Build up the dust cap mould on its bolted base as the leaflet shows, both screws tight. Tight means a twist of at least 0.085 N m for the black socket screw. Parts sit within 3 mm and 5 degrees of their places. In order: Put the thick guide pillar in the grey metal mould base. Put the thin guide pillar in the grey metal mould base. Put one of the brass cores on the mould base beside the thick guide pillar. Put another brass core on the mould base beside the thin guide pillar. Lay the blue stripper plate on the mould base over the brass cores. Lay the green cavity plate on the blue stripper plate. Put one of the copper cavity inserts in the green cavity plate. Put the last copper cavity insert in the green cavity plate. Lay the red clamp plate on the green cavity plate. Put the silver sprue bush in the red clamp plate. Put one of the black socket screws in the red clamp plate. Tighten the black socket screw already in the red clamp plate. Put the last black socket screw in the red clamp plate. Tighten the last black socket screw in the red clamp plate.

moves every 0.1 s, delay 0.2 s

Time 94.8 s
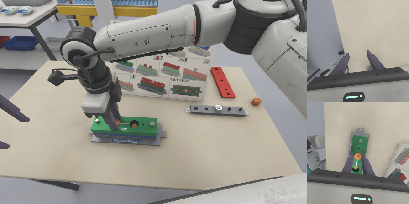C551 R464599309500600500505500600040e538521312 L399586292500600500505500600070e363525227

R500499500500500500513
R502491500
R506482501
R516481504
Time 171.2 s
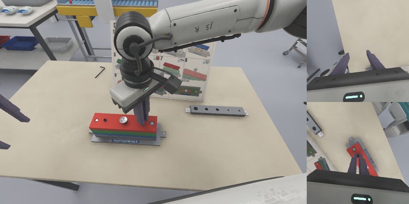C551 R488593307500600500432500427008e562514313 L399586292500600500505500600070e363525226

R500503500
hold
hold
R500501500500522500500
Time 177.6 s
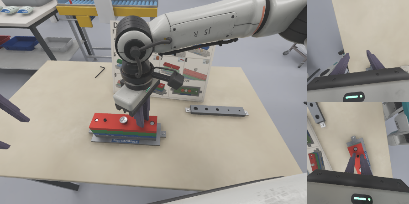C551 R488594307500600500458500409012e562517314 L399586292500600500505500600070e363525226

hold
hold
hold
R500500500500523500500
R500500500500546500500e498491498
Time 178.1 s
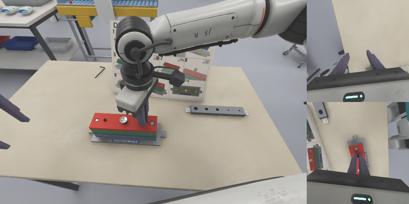C551 R488594307500600500460500408008e562517314 L399586292500600500505500600070e363525226

R500500500500553500500
R500500500500553500500
R500500500500553500500e498492498
R500500500500553500500
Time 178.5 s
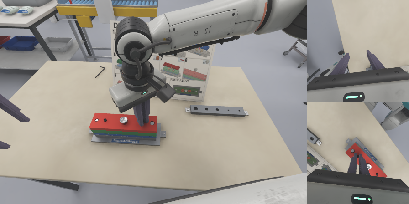C551 R488594307500600501408500461008e562514313 L399586292500600500505500600070e363525226

R500500500500554500500e498490497
R500500500500554500500
R500500500500553500500
R500500500500553500500e497488496
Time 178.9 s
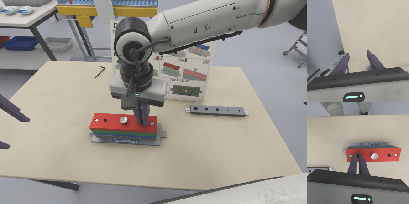C551 R488594307500600500409500541008e561510312 L399586292500600500505500600070e363525226

R500500500500553500500
R500500500500554500500
R500500500500554500500
R500500500500553500500
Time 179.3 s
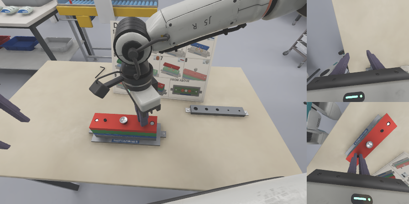C551 R488595307500600500469500595008e559505310 L399586292500600500505500600070e363525226

R501500500500553500500e496486494
R501500500500553500500
R500500500500554500500
R500500500500554500500
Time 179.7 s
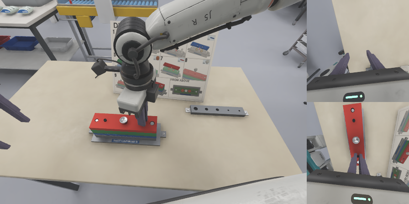C551 R488595307500600500549500587008e558500308 L399586292500600500505500600070e363525226

R500500499500553500500e493484491
R500500499500553500500
R500500499500553500500
R500500499500553499500
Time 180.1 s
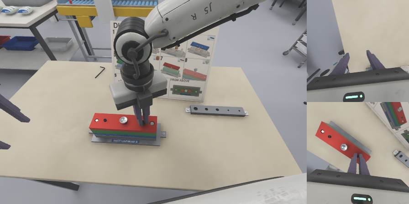C551 R488595307499600500597501523008e555493304 L399586292500600500505500600070e363525226

R500500499500553499500
R500500500500554500500
R500500500500554500500
R500500500500549500510e486484485
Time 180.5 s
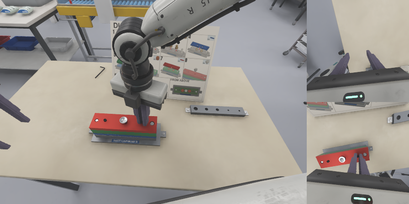C551 R488595307500600500583500444008e551487300 L399586292500600500505500600070e363525226

R500500500500530500500
R500500500500510500500
hold
R500500500500496499500
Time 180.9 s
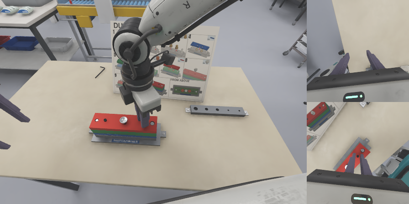C551 R488595307499600500547500412018e548483296 L399586292500600500505500600070e363525226

R500500500500477499500
R500500500500456500500
R500500501500448501500
R500500500500447500500
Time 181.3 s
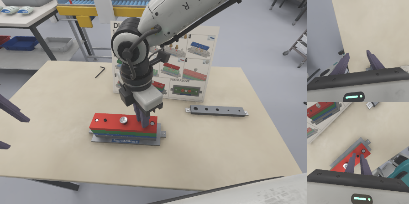C551 R488595307500600500575500434018e550486298 L399586292500600500505500600070e363525226

R500500500500447500500
R500500500500447500500
R501501500500447500500
R500501500500447500500
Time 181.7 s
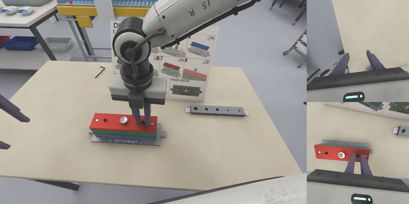C551 R488595307500600500600500510018e555493304 L399586292500600500505500600070e363525226

R500500500500447500500e505511506
R500500501500447500500
R500500500500447500500
R500500500500447500500
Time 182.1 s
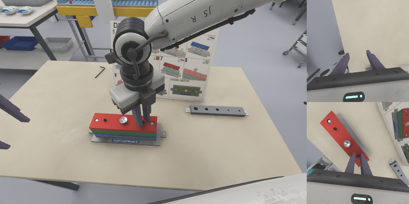C551 R488595307500600500568500573018e557498307 L399586292500600500505500600070e363525226

R500500500500446500500
R500500500500446500500e504510504
R500500500500447500500
R500500500500447500500
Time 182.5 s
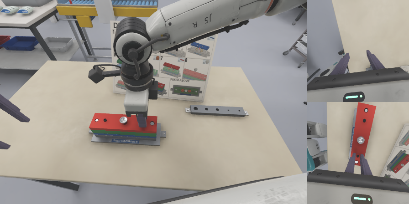C551 R488595307500600500482500598018e559505310 L399586292500600500505500600070e363525226

R500500500499447500500
R500500500500447500500e502508503
R500501500500447500500
R500500499500447500500
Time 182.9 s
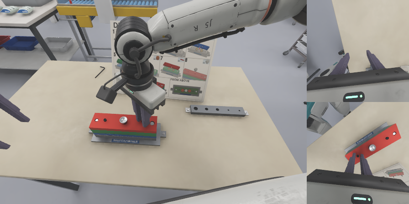C551 R488595307500600500416500554018e561509312 L399586292500600500505500600070e363525226

R500500500500447500500
R500500500500447500500e501507502
R500500500500447500500
R500500500500446499500
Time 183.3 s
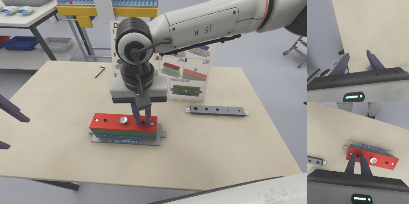C551 R488595307499600500403499475018e562514313 L399586292500600500505500600070e363525226

R500501500500446499500e499507502
R499500500500450500481
R500500500500469500500
R500500500500489500500
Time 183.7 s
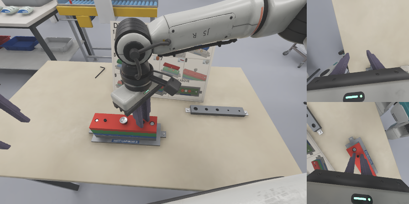C551 R488595307500600500444500417018e562517314 L399586292500600500505500600070e363525226

R500500500
hold
hold
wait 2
R500500500500523500500
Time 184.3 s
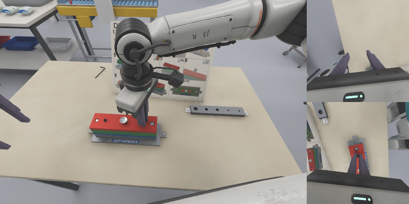C551 R488595307500600500460500408009e562518314 L399586292500600500505500600070e363525226

R500500500501546500500e499491498
R500500500501552500500
R500500500500553500500
R500500500500553500500e498490497
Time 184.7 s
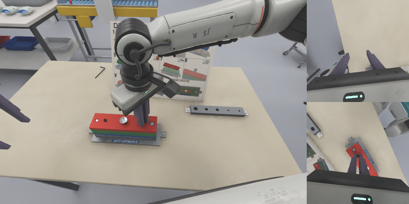C551 R488595307500600500418500443009e562515314 L399586292500600500505500600070e363525226

R500500500500553500500
R500500500500554500500
R500500500500554500500
R500500500500553500500e499490497
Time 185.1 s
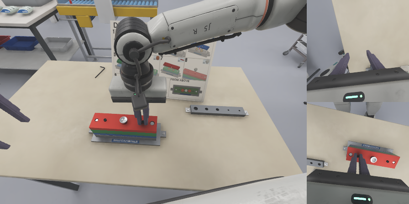C551 R488595307500600500402500522009e561511312 L399586292500600500505500600070e363525226

R500500500500553500500
R500500500500554500500
R500500500500554500500e498488496
R500500500500553500500
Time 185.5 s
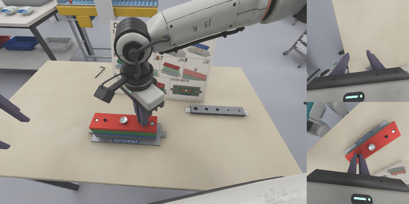C551 R488595307500600500450500587009e560507311 L399586292500600500505500600070e363525226

R500500500500553500500
R500500500500553500500
R500500500500553500500e495486493
R500500500500554500500
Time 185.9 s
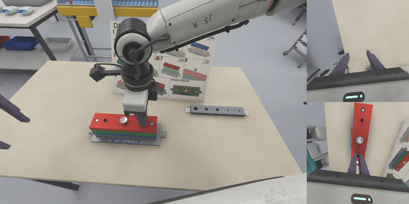C551 R488595307500600500530500596009e559503309 L399586292500600500505500600070e363525226

R500500500500554500500
R500500500500553500500
R500500500500553500500
R500500500500553499500e490483490
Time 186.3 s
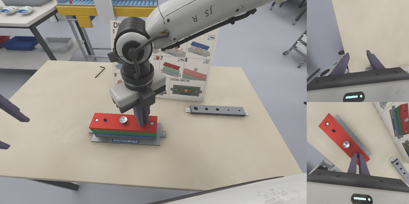C551 R488595307499600500590501543009e557496306 L399586292500600500505500600070e363525226

R500500500500553499500
R500500500500554500500
R500500500500554500500
R500500500500553499500
